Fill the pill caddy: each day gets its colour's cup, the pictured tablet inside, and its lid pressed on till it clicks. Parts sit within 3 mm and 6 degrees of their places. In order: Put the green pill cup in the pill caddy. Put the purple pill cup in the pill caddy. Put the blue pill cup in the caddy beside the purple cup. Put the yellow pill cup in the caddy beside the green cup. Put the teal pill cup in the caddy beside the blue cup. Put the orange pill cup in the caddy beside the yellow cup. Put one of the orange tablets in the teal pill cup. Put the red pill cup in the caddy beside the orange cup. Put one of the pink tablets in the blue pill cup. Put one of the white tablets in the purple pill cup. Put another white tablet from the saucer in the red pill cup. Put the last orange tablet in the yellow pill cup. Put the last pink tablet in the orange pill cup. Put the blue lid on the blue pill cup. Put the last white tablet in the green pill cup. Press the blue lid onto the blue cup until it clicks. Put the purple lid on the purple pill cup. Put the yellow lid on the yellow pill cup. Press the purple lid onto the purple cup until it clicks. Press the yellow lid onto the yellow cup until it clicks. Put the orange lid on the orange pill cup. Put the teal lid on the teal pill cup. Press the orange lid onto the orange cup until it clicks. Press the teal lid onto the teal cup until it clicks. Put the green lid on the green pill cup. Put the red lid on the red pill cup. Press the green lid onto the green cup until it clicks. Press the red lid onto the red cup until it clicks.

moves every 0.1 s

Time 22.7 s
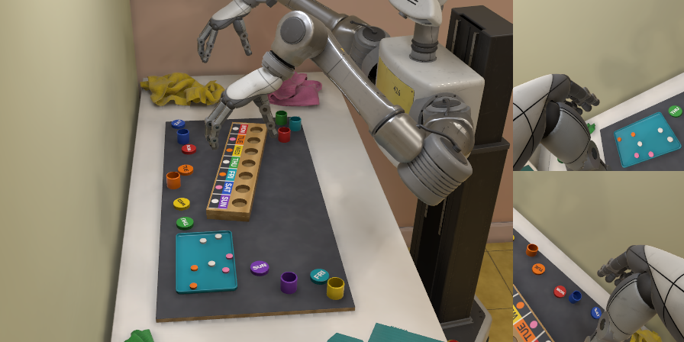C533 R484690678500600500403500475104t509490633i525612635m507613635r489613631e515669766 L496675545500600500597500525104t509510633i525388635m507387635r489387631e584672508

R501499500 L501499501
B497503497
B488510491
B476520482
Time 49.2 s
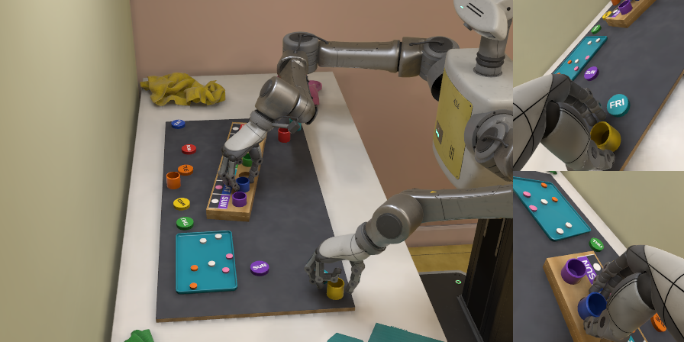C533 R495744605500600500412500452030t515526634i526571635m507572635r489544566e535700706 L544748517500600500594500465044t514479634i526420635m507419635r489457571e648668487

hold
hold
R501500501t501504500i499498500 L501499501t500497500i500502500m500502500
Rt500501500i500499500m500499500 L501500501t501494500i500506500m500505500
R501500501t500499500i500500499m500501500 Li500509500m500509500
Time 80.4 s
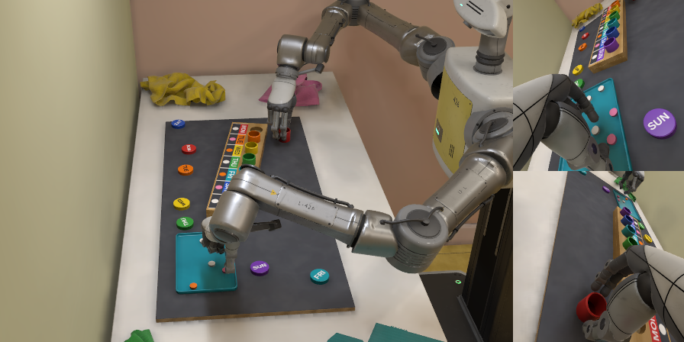C533 R523748678500600500465500406043t514521634i526580636m507581636r489543571e580689774 L486746533498600505534506406020t516475622i517424624m507453580r489457571e579708503

hold
Rt501504500i500495500m500495500 L501510501t500497500i500504500
R501500500t501508500i500492500m500492500 L501520502t501495500i501505500
Rt501505500i500494500m500494500 L501520501i501505500
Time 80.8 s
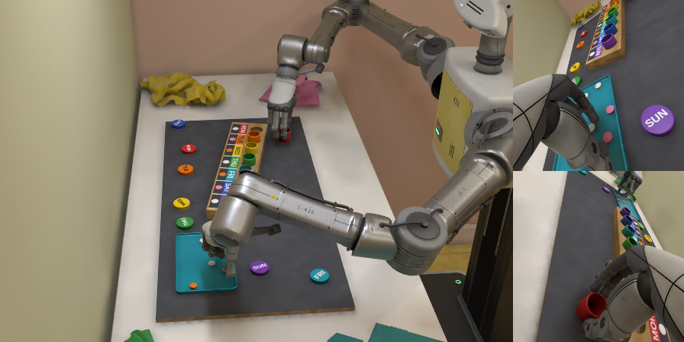C533 R523748678500600500465500406035t514525634i526576636m507577636r489543571e580689774 L486750534498600505534506406016t516472622i518427624m507453580r489457571e579710503

R501500500t501505500i500494500m500494500 L501513500t501496500i501505500
Rt500501499i500498499m500498499 L501507500t500496500i500505500
Rt500505499i499497499m500497499r500500498 L501504501t500496500i500505500
Rm500498499r500500497 Lt500496501i500505500
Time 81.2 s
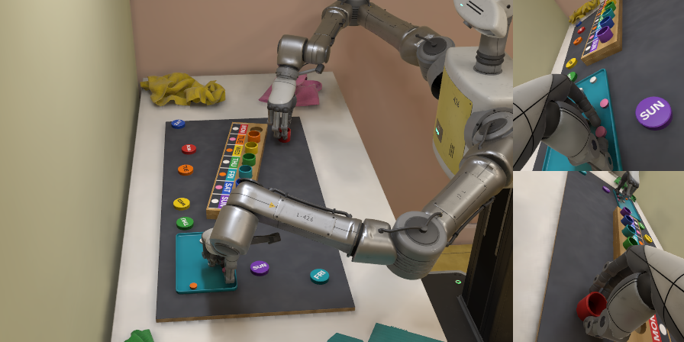C533 R523748678500600500465500406030t515526634i526573635m507573635r489543571e580689774 L486754533498600505534506406008t517467622i518433624m507453580r489457571e579712503

R500498500t501506499r500500497 Lt501496501i501505500
R500492500r500500497 Lt501496500i501505500
R500484500t500506499r500501497 L501502500t501496500i501505500
R499477500501502500500t500505499i500497499 Lt500498500i500502499m500500499
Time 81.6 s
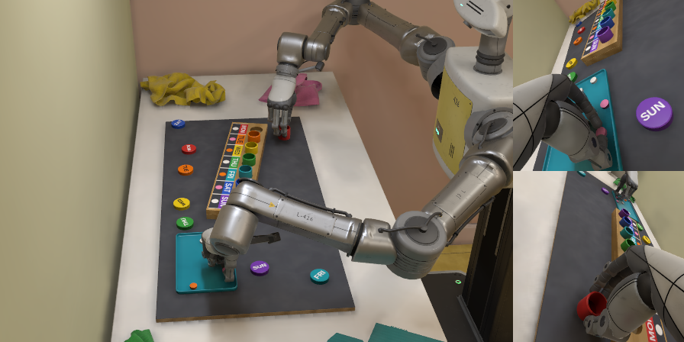C533 R523745678500600500465500406029t515527634i525573635m507573636r489544566e580688774 L486754534498600505534506406003t517464622i519437624m507453580r489457571e579712504

R495475501501506500500 Lt500497499i500503498m500500497r500500497
R491482501500510500500 L502501499t500496499i500504498m500500496
R488490501500513500500 L501498500r500500497
R488495502500514500500 L501493500m500500497r500500497
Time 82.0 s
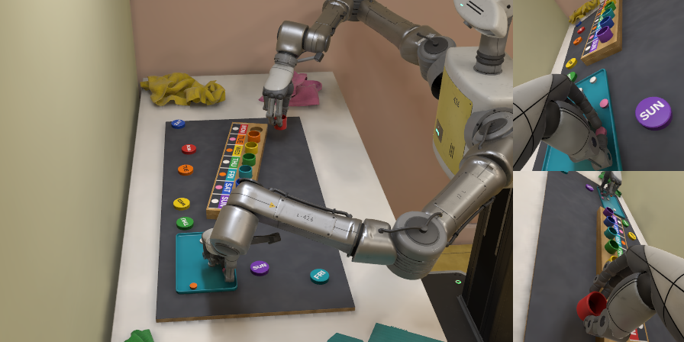C533 R520738678500600500453500412029t515527634i526573635m507573636r489544565e580686774 L486754533498600505534506406002t517463622i519437623m507453576r489456568e579712504

R488495502500514501500 L501487502
R488495502500514501500 L503484510500497500500m500500497r500499498
R488495502500514500500 L504485521500493500500
R487495502500514500500 L505491534500488500500
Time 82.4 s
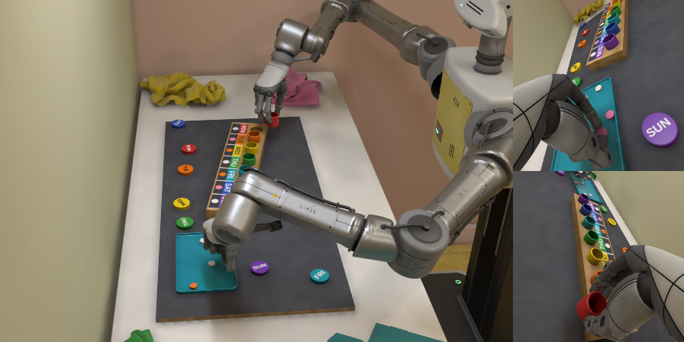C533 R514736679501600500436501423029t515527634i526573635m507573636r489544565e579686773 L486749538498600505538505408002t517463622i519437623m507453573r489456565e580710502

R487495502500514501500 L506495544500485500500
R488497502500514501500 L507495549500484500500e507499495
R488499502500513501500 L507491549501484501500e502497498
R488500502500513500500 L507488549501484501500e498496501
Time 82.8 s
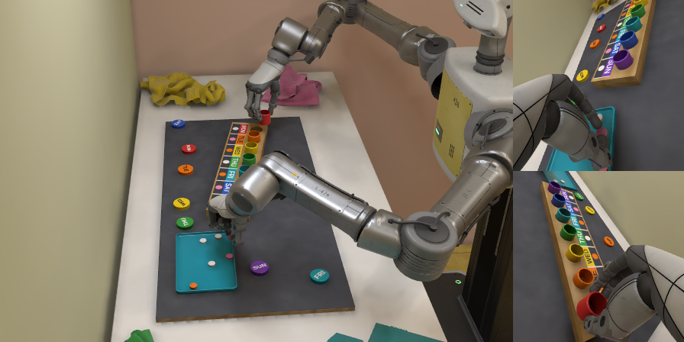C533 R508735680500600500422500438029t515527634i526573635m507573636r489544565e576687771 L489746557497600504558505419002t517463622i519437623m507453573r489455565e583709500

R488499502500514500500e490500492 L507485549501483500500
R490499501500511501500e492500494 L507485549500483500500
R493499501500508501500 L506484549500483500500
L507486549501483500500
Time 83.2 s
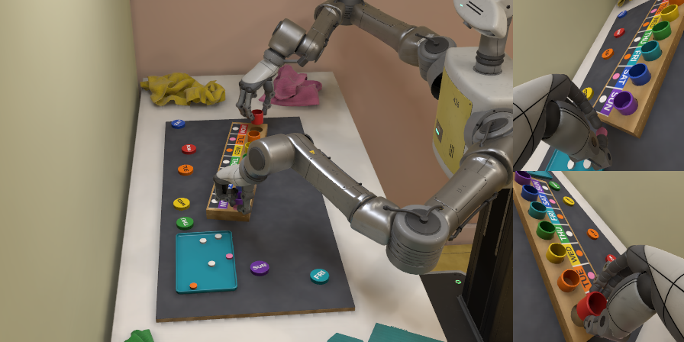C533 R504735680500600500413500451029t515527634i526573635m507573636r489544565e573687769 L491741577496600503576505435002t517463622i519437623m507453573r489455565e578707503

L506488549501484501500
R501499500 L507493549500484501500
L506496547500484500500
L505499538501486500500
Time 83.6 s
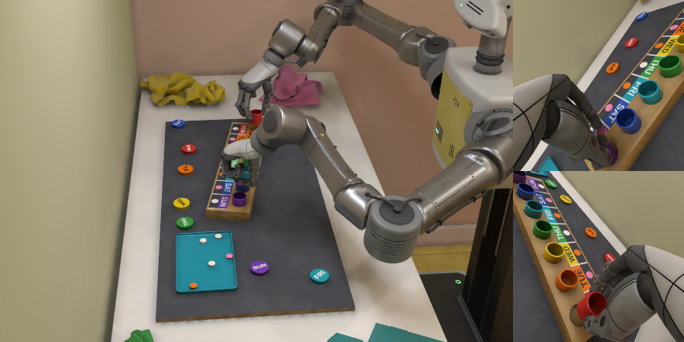C533 R503735681500600500412500452029t515527634i526573635m507573636r489544565e573687769 L494737597495600502589505455002t517463622i519437624m507453573r489455565e568709513

L504499528501490500500
L503500514500495500500
L502499504
hold
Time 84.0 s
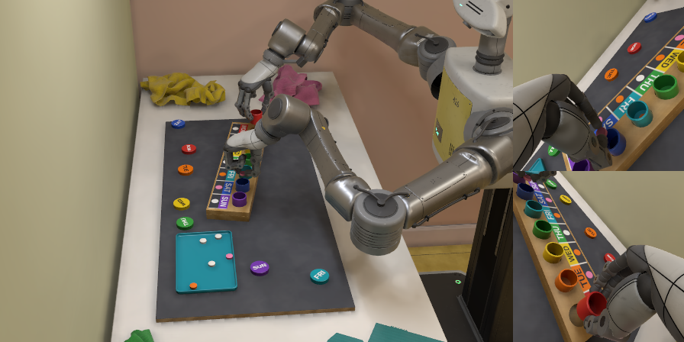C533 R503735681500600500412500452029t515527634i526573635m507573636r489544565e573687769 L495737605495600502593505463002t517463622i519437624m507453573r489455565e564710519

L501499499
Rt500505499r500501499
Rt500505499
Rt500505499
Rt500505499i500498500
Rt500505499 L501500498
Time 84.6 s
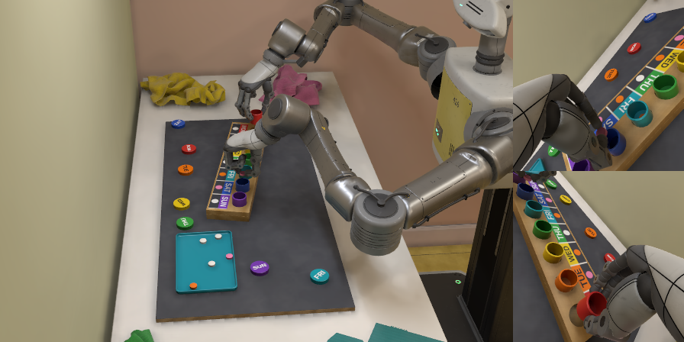C533 R503735681500600500412500452029t515527634i526573635m507573636r489545565e573687769 L494737605495600502593505463002t517463622i519437624m507453573r489455565e564710519

Rt500505499
Rt500505499m500497499 L501499499
Rt500505499
R501503500t500505499i499497499 L501502500
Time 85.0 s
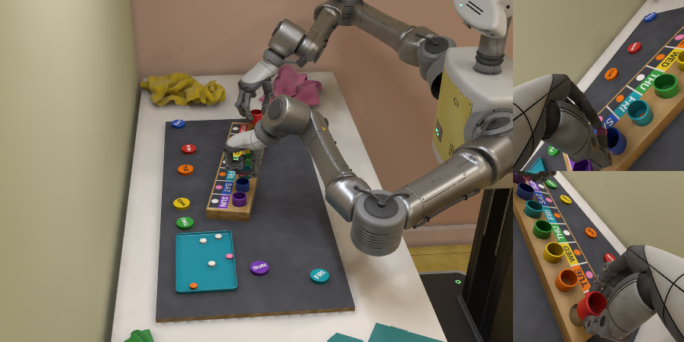C533 R503735681500600500412500452029t515527634i526573636m507573636r489545565e573687769 L494738605495600502593505463002t517463622i519437624m507453573r489455565e564710519

R502510500t500505499 L500509500
R502514500t500505499 L499511500
R502512500t500505499 L500509500
R501508500t500505499 L501505500
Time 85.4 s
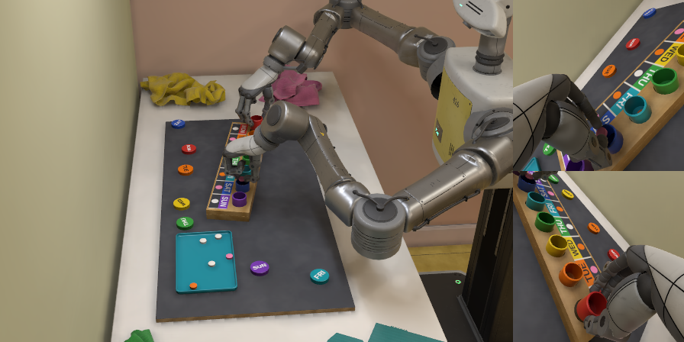C533 R503741681500600500412500452029t515527634i526573635m507573635r489545565e573690770 L494742605495600502593505463002t517463622i519437624m507453573r489455565e564712519

R501506499t500505499
R501506499t500505499
R501506499t499505499
R501505500t499505499
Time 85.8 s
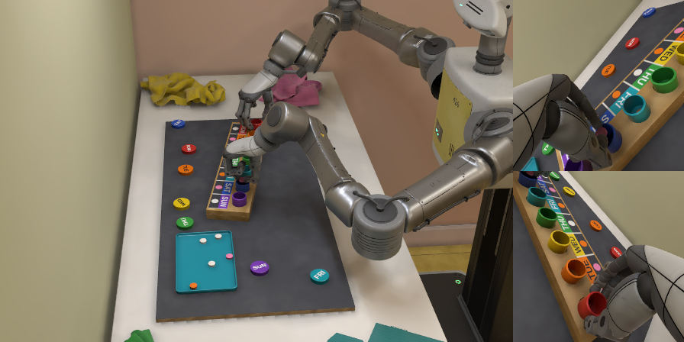C533 R503743681500600500412500452029t515527634i525573635m507573635r489545565e573692770 L494742605495600502593505463002t517463622i519437624m507453573r489455565e564713519

Rt499506499
Rt499506499i500498500
Rt499505499
Rt499505499
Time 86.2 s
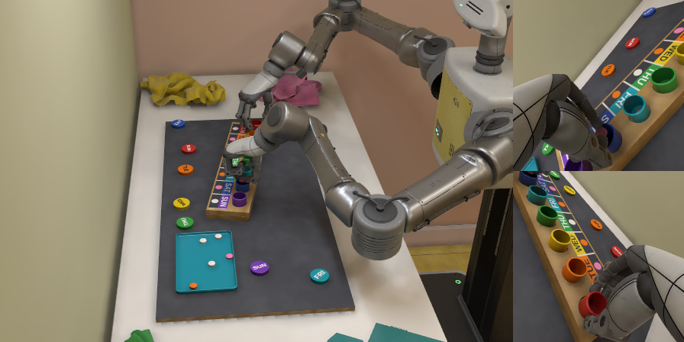C533 R503744681500600500412500452029t515527634i526573636m507573635r489545565e573692770 L494742605495600502593505463002t517463622i519437624m507453573r489455565e564713519

Rt499505499
Rt499505499
R501498499t499505499
Rt499505499
Rt499505499
R502499499t499505499
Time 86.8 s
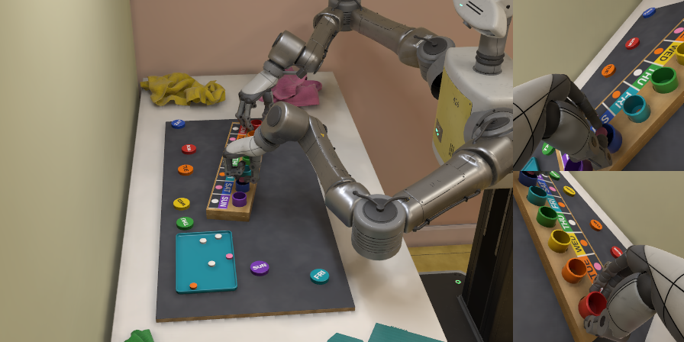C533 R503744681500600500412500452029t515527634i526573636m507573635r489545565e573692770 L494742605495600502593505463002t517463622i519437624m507453573r489455565e564713519

Rt499505499 Lt500496498i500503499m500499500r500500499
Rt499504499m500498499 Lt500497499i500502500
R501500499t500501500i500499500m500499500 L501500499t500499500i500501500m500501500r500499500
Rt500499500i500501500m500501500 L501501499t500501500i500500499m500501500r500500501
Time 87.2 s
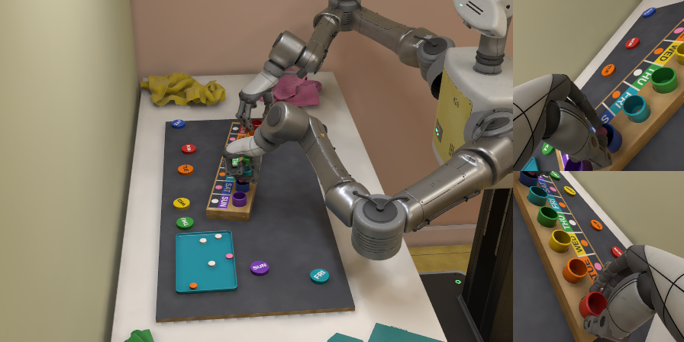C533 R504744681500600500412500452030t515527634i526573636m507573635r489545565e573692770 L494742605495600502593505463003t517463622i519436624m507453573r489455564e564713519

R501500500 Lt500501500i500500499
Rt500499500i500501500m500501500 Lt500501500i500499499
Rt500499500i500502500m500501500 Lt500501500i500499500
R501498499t500497500i500503500m500503500 L501499500t500503500i500497500
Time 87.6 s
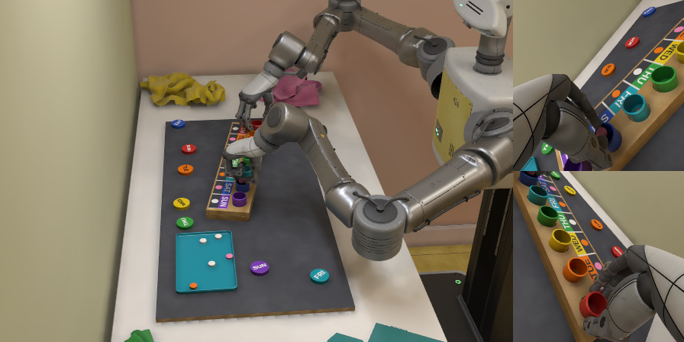C533 R504744681500600500412500452032t514526634i526574636m507574636r489545565e573692770 L494742605495600502593505463004t517465622i519435623m507453573r489455565e564713519

R501490499t499494500i500507500m500507500r500499502 Lt499507500i499493500m500500502r500500502
R500481498t499496500r500499504 L501498500t499509500i499490500m500500505r500501504
R499478491i500503500r500499505 L501492500i499491500m500500505r500501504
R497481482r500499504 L501486498m500499504r500501503
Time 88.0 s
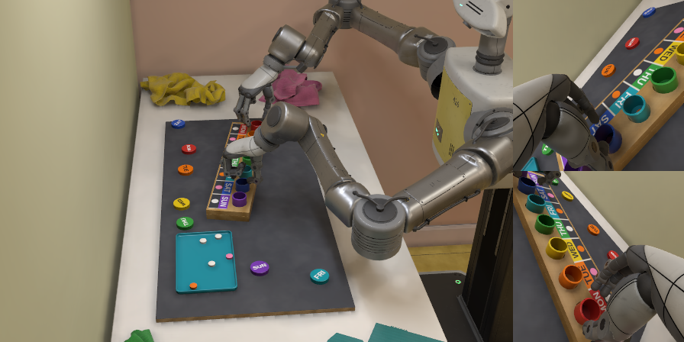C533 R503738680500600499412500452044t514521634i526581636m507581636r489544568e572690769 L494741605495600502593505463018t516473622i518425624m507454577r489456569e564713519

R495488471 L497489490m500499503r500500502
R493495463501501500500 L492495480t500501500
R492499458r500500501 L487499468500499500500r500500501
R492499457e469506467 L483500459
